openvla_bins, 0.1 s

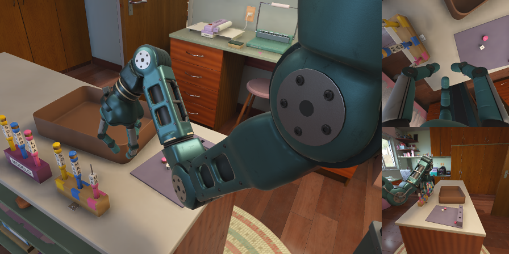R -167 54 710, -6 83 56, 99 0 11, 28, tips 0 -23 153, 19 11 152, -19 11 152. Base. Camera 614, 6 -83 -56

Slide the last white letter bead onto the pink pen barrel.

139 130 142 128 123 125 50 128 128 128 128 128 128 128 128 128 128 128 128
